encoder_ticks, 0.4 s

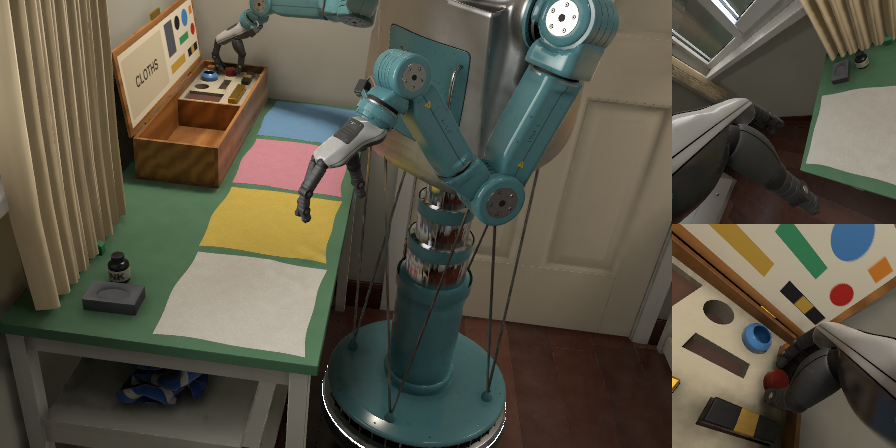R joints -42 38 67 67 61 -46 -11, 48 -796 820, -6 -4 -100, 53 -85 0, 33, tips 15 23 124, 21 70 125, 4 71 125. L joints 21 -3 -23 131 -12 -110 17, 431 116 949, 0 0 -100, -100 0 0, 96, tips 15 12 123, 21 -106 124, 4 -106 125. Torso joints 319. Base. Camera 1072 846 1493, -57 -64 -52, -77 63 7
1571,2482,2814,2813,2747,1524,1924,33,15,23,124,21,70,125,4,71,125,2287,2015,1783,3533,1912,796,2236,96,15,12,123,21,-106,124,4,-106,125,319,0,0,2048

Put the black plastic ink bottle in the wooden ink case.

1560,2480,2824,2832,2744,1513,1936,34,15,22,124,21,71,125,4,71,125,2287,2016,1783,3533,1912,796,2236,96,15,12,123,21,-106,124,4,-106,125,319,0,0,2048
